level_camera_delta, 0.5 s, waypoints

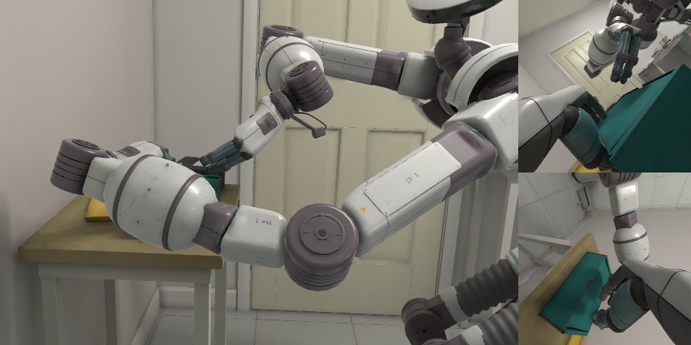R -83 296 1217, -75 54 39, -33 20 -92, 18, tips 21 39 153, 30 77 155, 5 77 154. L -212 363 1213, 13 76 64, -43 62 -65, 69, tips 22 -13 154, 30 -103 155, 6 -103 154. Base. Camera 431, 1 25 97, 100 -3 0

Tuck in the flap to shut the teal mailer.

R499501500499499499560t501452500i492552498m503478443 L500505501499499500486t502499499i499510499m500500500 B500500500
